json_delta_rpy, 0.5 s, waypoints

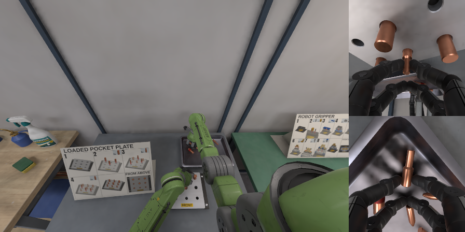R 565 -285 19, 0 -1 -100, 54 -84 0, 13, tips 18 -14 147, 18 14 147, -18 6 147, -18 -7 147. L 372 -165 61, 40 -42 -82, 70 71 -2, 3, tips 18 9 146, 18 -10 146, -18 -4 146, -18 6 146. Base. Camera 112 -23 776, 70 -19 -68, -27 -96 0

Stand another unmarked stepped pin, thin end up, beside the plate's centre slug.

{"right": {"position": {"x": -1.0, "y": 0.2, "z": 4.7}, "rotation": {"roll": 0.1, "pitch": 0.1, "yaw": 0.0}, "grip": 0.00, "thumb": {"thumb_x": 0.0, "thumb_y": 21.0, "thumb_z": -10.4}, "index": {"index_x": 0.0, "index_y": -29.2, "index_z": -15.4}, "middle": {"middle_x": 0.0, "middle_y": -26.9, "middle_z": -16.8}, "ring": {"ring_x": 0.0, "ring_y": 26.9, "ring_z": -16.8}}, "left": {"position": {"x": 0.0, "y": -0.2, "z": -0.7}, "grip": 0.00, "thumb": {"thumb_x": 0.0, "thumb_y": 1.1, "thumb_z": 0.0}, "index": {"index_x": 0.0, "index_y": -1.0, "index_z": 0.0}, "middle": {"middle_x": 0.0, "middle_y": -1.1, "middle_z": 0.1}, "ring": {"ring_x": 0.0, "ring_y": 1.1, "ring_z": 0.0}}, "base": {"forward": 0.1, "left": 0.1, "turn_left": 0.0}}
